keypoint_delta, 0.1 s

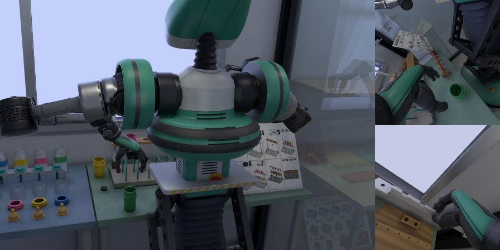R 239 385 1691, -4 99 16, -29 -16 94, 3, tips 15 38 124, 24 55 125, 7 56 125, -10 43 56, -22 41 51. L -176 576 1220, 0 100 2, -96 0 -27, 68, tips 15 -5 125, 24 -88 125, 6 -88 125, -10 -41 66, -21 -39 60. Base. Camera 724, 2 31 95, 100 -6 0

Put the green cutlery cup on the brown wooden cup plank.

R500500500499499504501500496t504520492i498489496m499492497r500500500l501500500 L503522481494501507507501490t500501500i500500500m500500500r500500499l500500500 B500500500
